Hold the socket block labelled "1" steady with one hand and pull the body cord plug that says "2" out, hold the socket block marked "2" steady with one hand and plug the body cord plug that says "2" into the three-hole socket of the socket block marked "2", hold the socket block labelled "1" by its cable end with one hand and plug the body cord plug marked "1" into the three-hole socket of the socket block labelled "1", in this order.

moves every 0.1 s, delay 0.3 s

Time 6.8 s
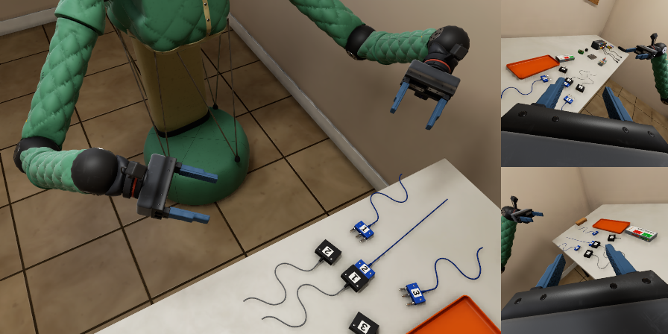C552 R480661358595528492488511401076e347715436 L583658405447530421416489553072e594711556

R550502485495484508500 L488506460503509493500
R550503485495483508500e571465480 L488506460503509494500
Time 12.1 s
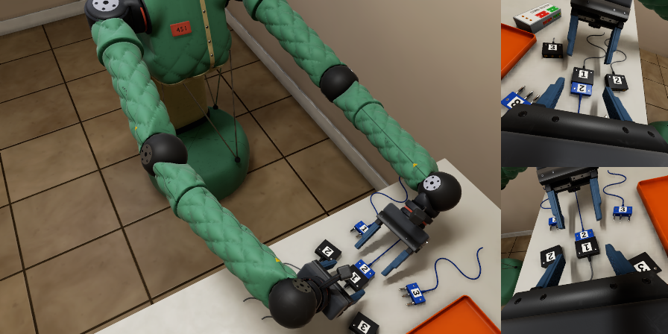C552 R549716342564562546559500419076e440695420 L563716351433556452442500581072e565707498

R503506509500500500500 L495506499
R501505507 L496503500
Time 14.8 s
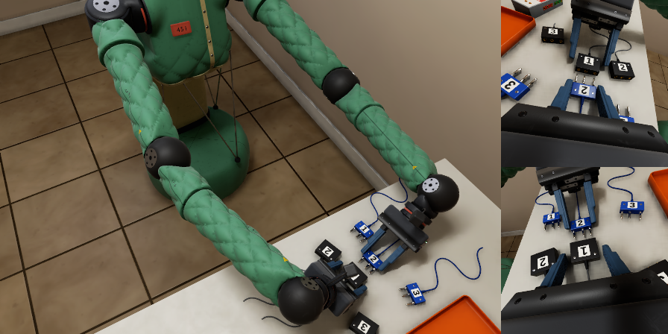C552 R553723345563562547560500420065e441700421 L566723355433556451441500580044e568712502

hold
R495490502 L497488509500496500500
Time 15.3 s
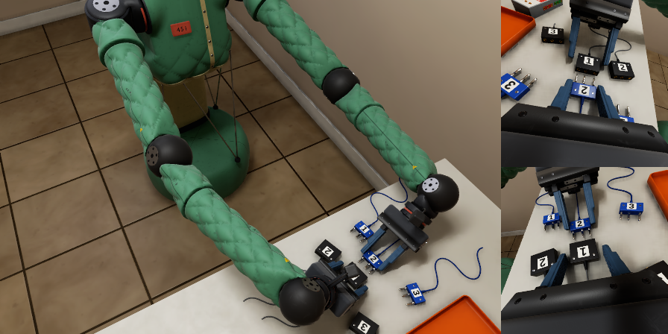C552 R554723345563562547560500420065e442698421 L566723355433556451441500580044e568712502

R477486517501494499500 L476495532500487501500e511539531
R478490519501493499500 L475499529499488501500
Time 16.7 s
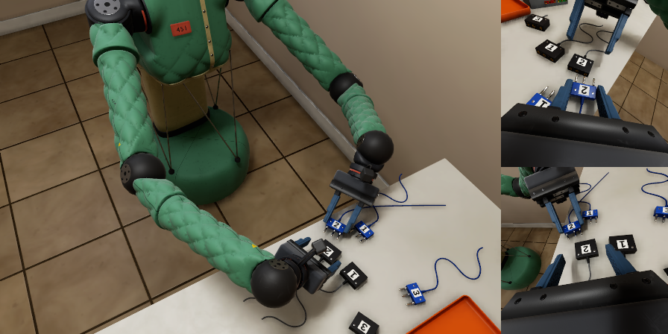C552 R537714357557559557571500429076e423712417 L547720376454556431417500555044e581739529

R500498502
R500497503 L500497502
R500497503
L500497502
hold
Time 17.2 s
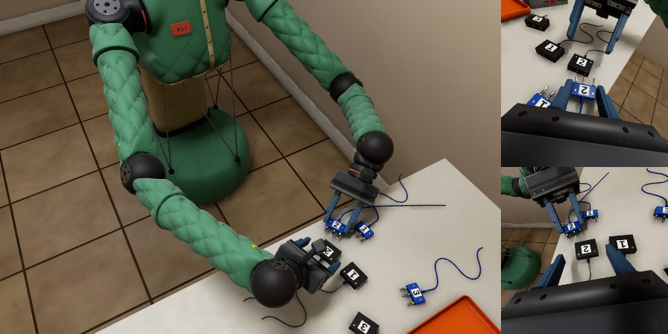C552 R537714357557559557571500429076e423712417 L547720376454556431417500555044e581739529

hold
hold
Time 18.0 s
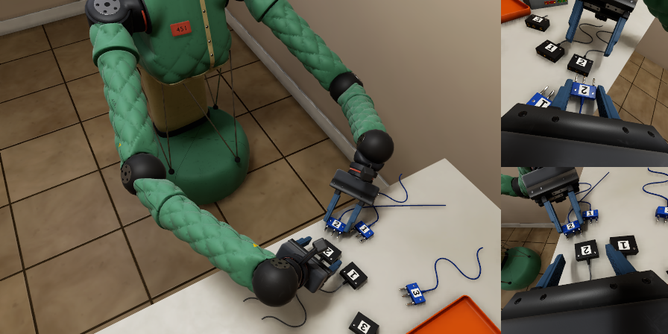C552 R538716358557559557571500429076e423713418 L548719376454556431417500555044e581739529

R503505504
R502503504
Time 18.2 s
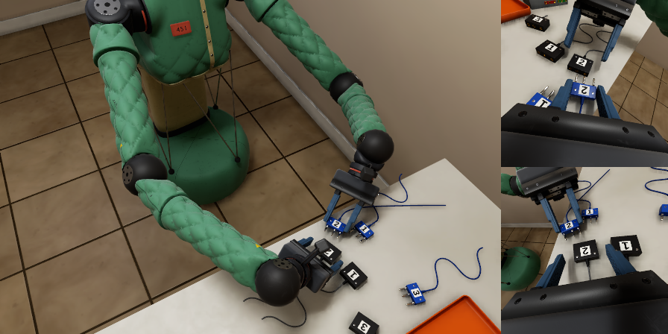C552 R539719359557559557571500430076e424715418 L548719376454556431417500555044e581739529

R501501503
hold
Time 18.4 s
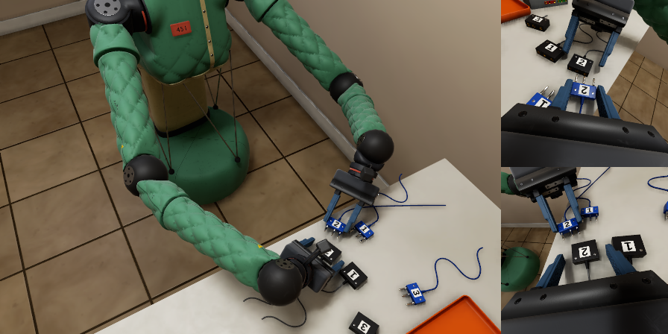C552 R540721360557559557571500430076e424716419 L548719376454556431417500555044e581739529

R500499501500500500460
R500498501500500500460
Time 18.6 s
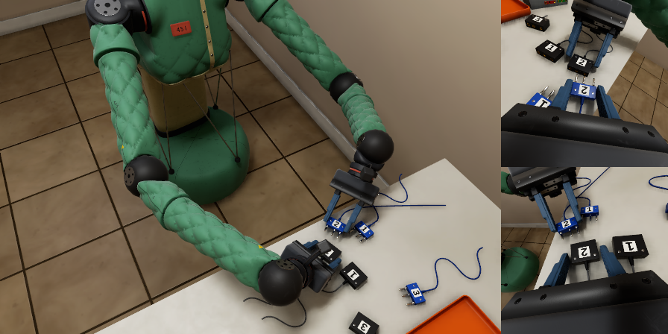C552 R541722360557559557571500430057e424717419 L547719376454556431417500555044e581739529

R500498502500500500490
R499498502500500500490
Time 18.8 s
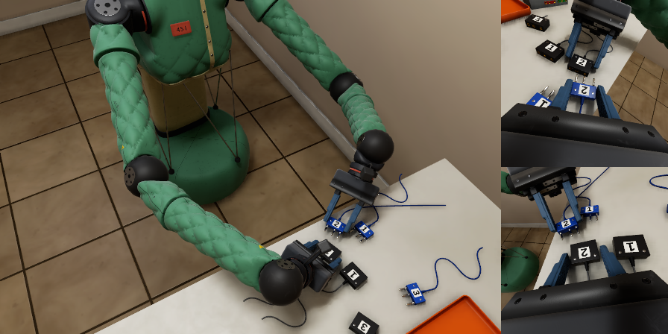C552 R541722361557559557571500430057e424717419 L548719376454556431417500555044e581739529

R499498502500499500490
R498498502500497500500 L500500500
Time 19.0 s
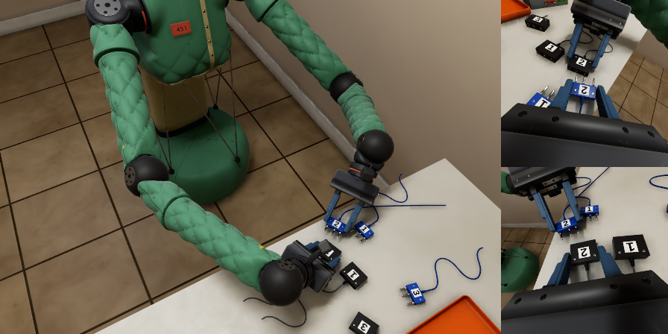C552 R541722361557559557571500430049e424717419 L548719376454556431417500555044e581739529

R498498504500494500500 L499502498
R497498505500491500500 L498504497
R496498505500489500500 L498504497
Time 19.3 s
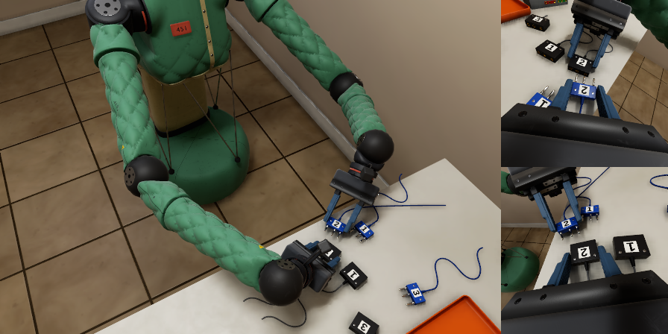C552 R541722361557559557571500430049e424717419 L548719376454556431417500555044e581739529

R496498505500490500500 L499503498500500499500
R497497504499493501500 L499501498
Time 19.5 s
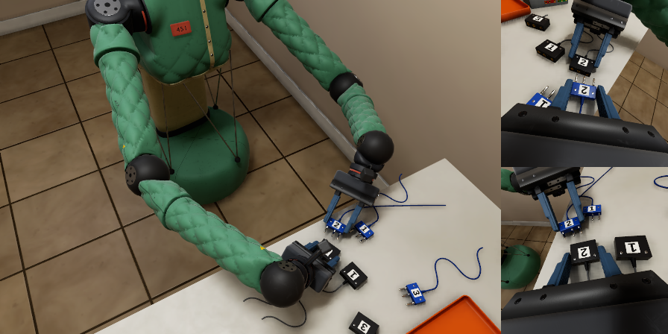C552 R541722361554559560574500433049e425716419 L547720376454556431417500555044e581739529

R498497503
R499498503500499500500
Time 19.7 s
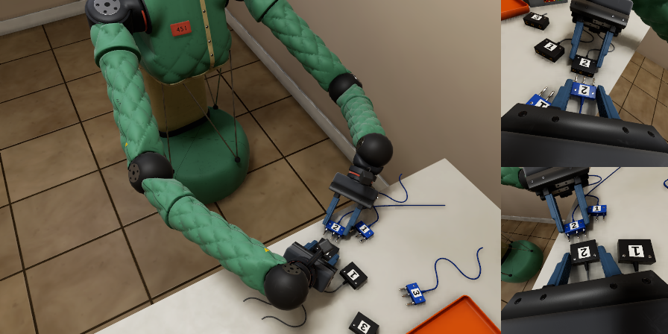C552 R540722362550559564579500439049e428713419 L547721375454556431417500555044e580740529

R499499502
hold
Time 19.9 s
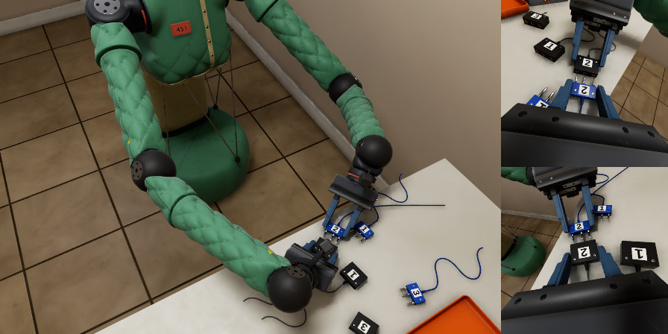C552 R539722362546559567583500444049e430711419 L547722374455557431417500555044e580739528

hold
hold
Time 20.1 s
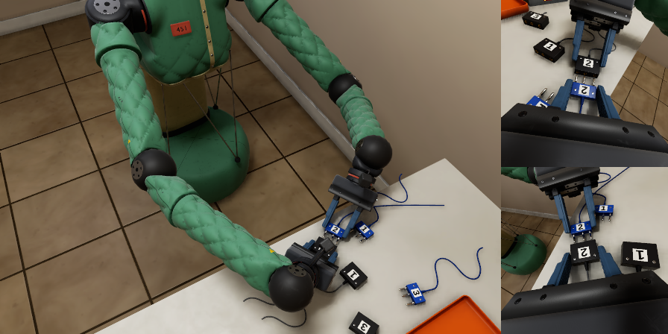C552 R539722363545559567583500444049e430711419 L547722374455557431417501555044e580739528

hold
hold
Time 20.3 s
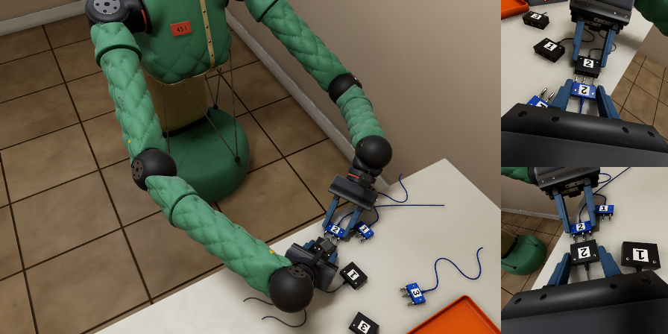C552 R539722363545559567583500444049e430711419 L547722374455557431417501555044e580739528

hold
L499499501
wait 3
L498498499500500501500
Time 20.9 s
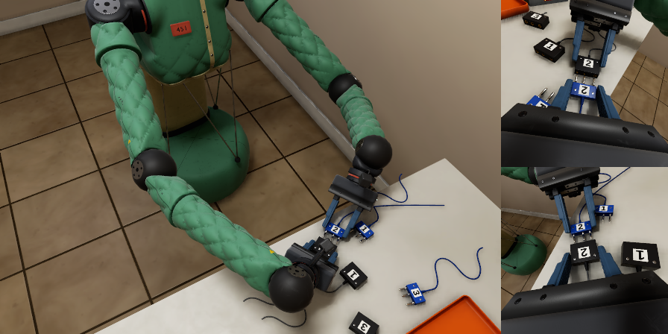C552 R539722363545559567583500444049e430711419 L547722374455557431417501555044e580739528

L496498497
L496499496500500501500
L497499496
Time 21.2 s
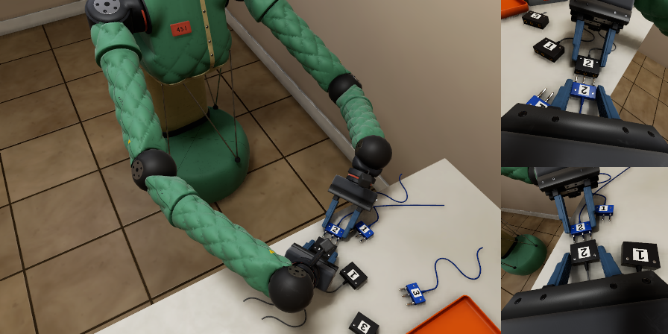C552 R539722363545559567583500444049e430711419 L547722374455557431417501555044e580740528

L496498495
R499498502 L494498494
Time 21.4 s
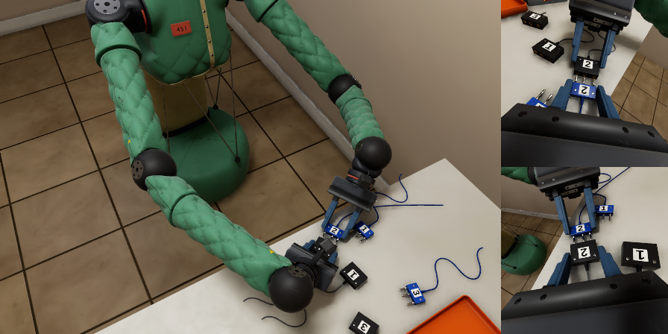C552 R539722363545559567583500444049e430711419 L546722373454556431417500555044e579739527

L493498493
R501498504 L493498491
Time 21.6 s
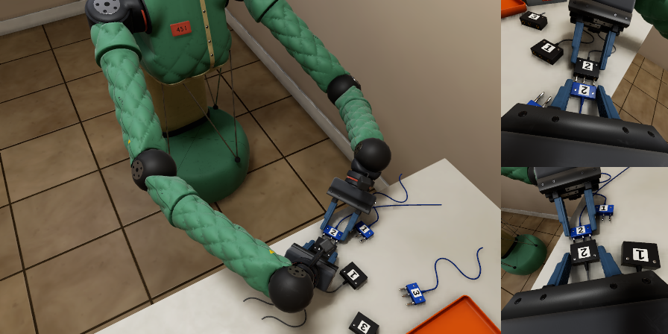C552 R539722362545559567583500444049e430711419 L545723372454556431417499555044e579739527

R503498506 L493498492
R504498508 L495498494
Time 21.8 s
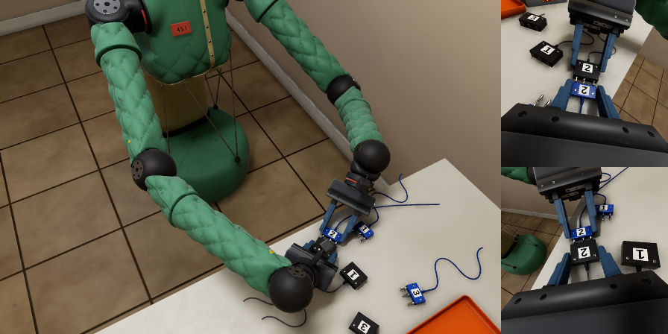C552 R539722362545559567583500444049e430711419 L545723371454556431417499555044e578739525

R506499511 L494498493
R507499512 L494498492
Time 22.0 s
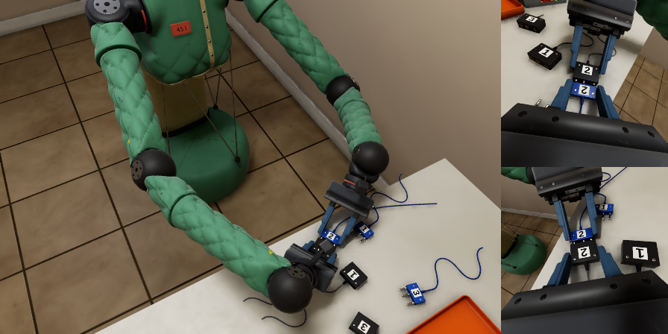C552 R538722362545560567583500444049e430710419 L543723369454557432417499556044e577738524

R506499511 L494499494
R505499511
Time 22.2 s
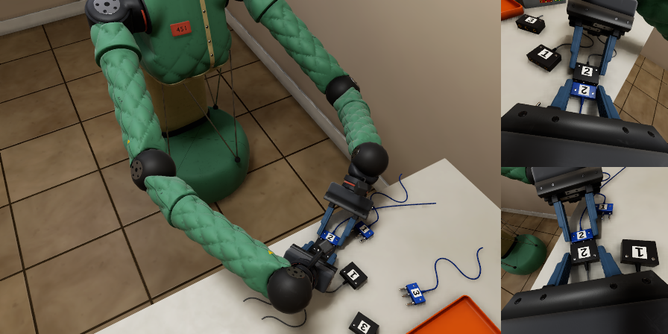C552 R538722362545560566583500444049e430710419 L543722369454557432417499556044e577738523

R504499509 L496499497
R503499506 L498498499
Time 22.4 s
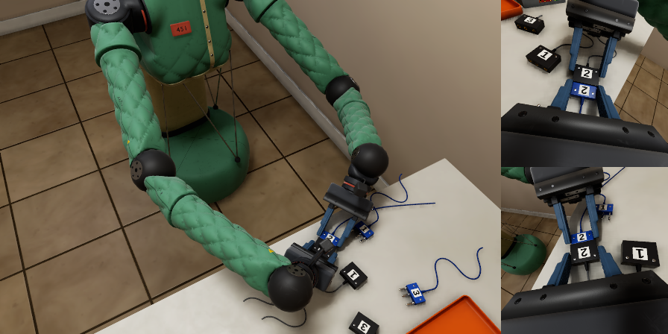C552 R539722362545560566583500444049e430711419 L543722368454557432417499556044e576737523

R501499504 L499498501
R500499503 L500498503
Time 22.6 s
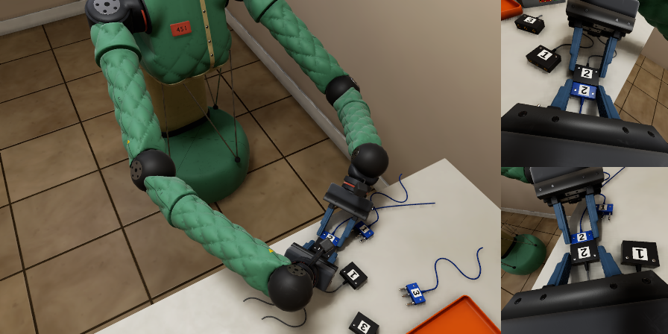C552 R539722362545560566583500444049e430711419 L543722368454557432417499556044e576737523

R500499502 L501498504
L502498504
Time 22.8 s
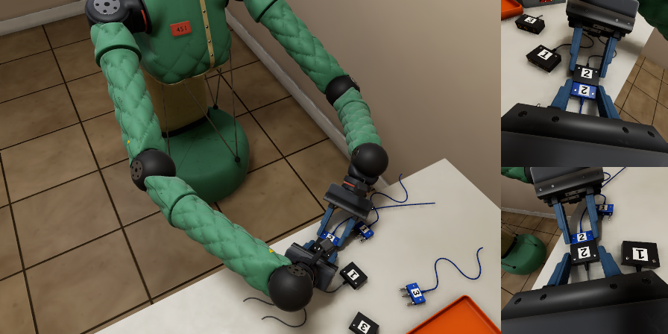C552 R539722362545560566583500444049e430711419 L543722368454557432417499555044e577737523

hold
hold
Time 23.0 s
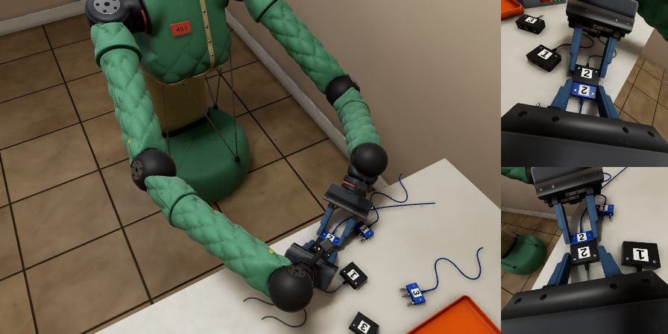C552 R539722363545559567583500444049e430711419 L543723369454557432417499555044e577738523

R498498500
hold
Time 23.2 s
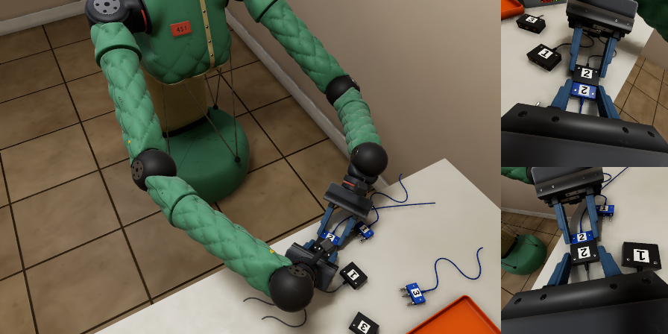C552 R539722363545559567583500445049e430711419 L543723369454557431416499555044e577738524

hold
L500498501
R499498500500500500516 L499498500500501500516
hold
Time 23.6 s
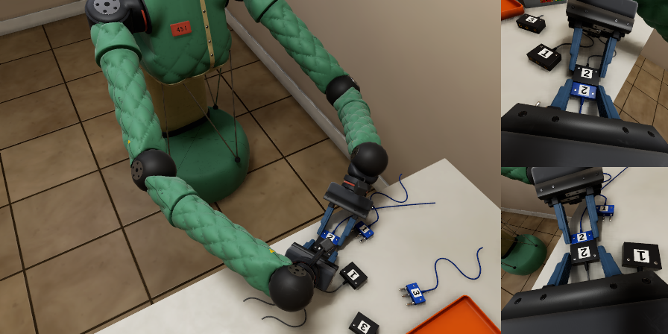C552 R539722363545559567583500444049e430711419 L543723369454557431417499555044e577738524

R499498501
hold
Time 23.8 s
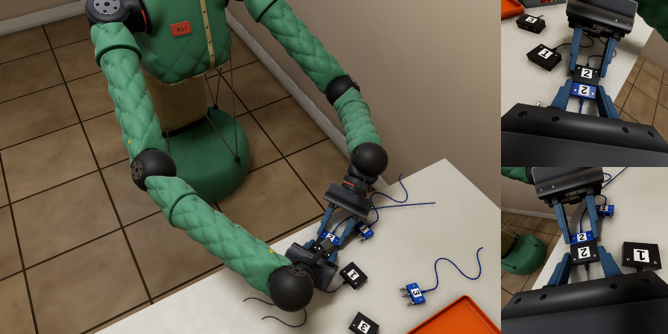C552 R539722363545559567583500444049e430711419 L543723369454557431417499555044e577738524

R499496501 L500496502e493503495
R498490499 L502490504
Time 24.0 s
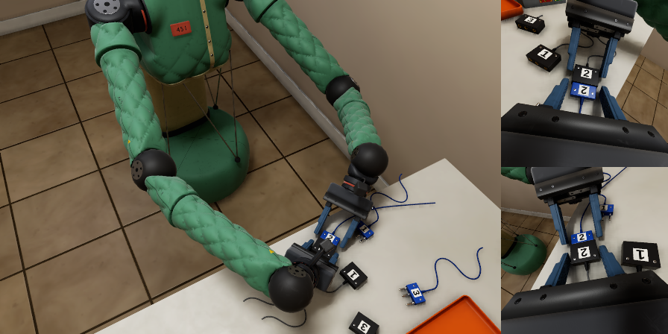C552 R539722363545559567583500444064e430711419 L543723369454557432417499556060e577738523

R497483495500501500511 L505482507500501500500
R500479489500505500500 L514476510500505500500
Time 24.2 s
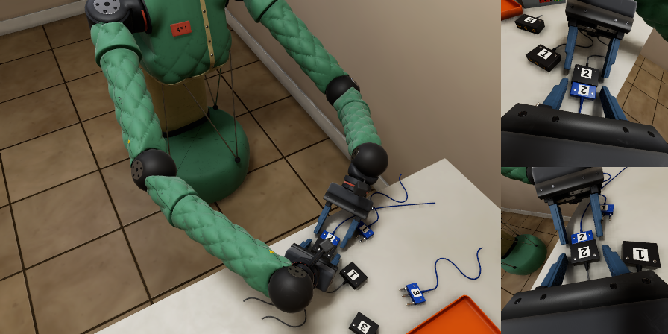C552 R539722362545559567583500444065e430711419 L543722369454557432417499556060e577738523

R506479483500510499500 L523477513500510500503
R511485479501512499500 L531482513500513499500
